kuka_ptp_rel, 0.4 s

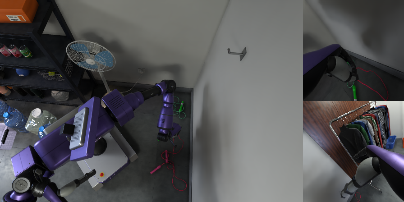R joints 126 33 -40 136 -102 102 -36, 530 -47 1235, 30 84 -46, 94 -35 -3, 168, tips 26 -19 216, 37 182 218, 7 183 219, -22 184 213, -49 181 180. L joints 18 75 -45 123 25 -100 160, 450 731 336, 14 13 -98, 26 -96 -8, 0, tips 30 -71 197, 33 -91 199, 11 -79 110, -18 -75 98, -39 -73 89. Torso joints 150. Camera 701 188 2328, -33 26 -91, 63 78 0

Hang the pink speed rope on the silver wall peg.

L: PTP_REL {A1 0.29, A2 5.74, A3 2.64, A4 4.76, A5 3.09, A6 -1.02, A7 -0.92}
